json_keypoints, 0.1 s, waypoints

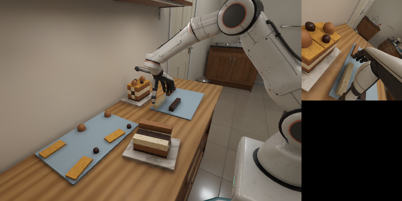R 672 -284 70, -1 -1 -100, 3 -100 1, 136, tips 22 -24 171, 30 157 172, 6 157 174, -18 158 168, -40 155 141. Base. Camera 261 506 509, 46 -75 -47, -85 -52 -1
{"arm": {"points": [674.0, -283.7, 189.9, 669.6, -206.3, 69.5, 675.1, -362.5, 70.3], "thumb": [21.6, -23.7, 170.9], "index": [30.2, 156.9, 172.1], "middle": [6.1, 157.0, 173.7], "ring": [-17.8, 157.6, 168.1], "little": [-39.6, 154.7, 140.8]}, "base": [0.0, 0.0, 0.000]}

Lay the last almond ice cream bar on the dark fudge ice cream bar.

{"arm": {"points": [674.0, -282.3, 190.2, 671.5, -205.3, 69.4, 674.1, -361.6, 70.9], "thumb": [21.8, -23.1, 170.7], "index": [30.3, 157.0, 172.0], "middle": [6.1, 156.8, 173.4], "little": [-39.6, 154.0, 140.8]}, "base": [0.1, -0.5, 0.000]}
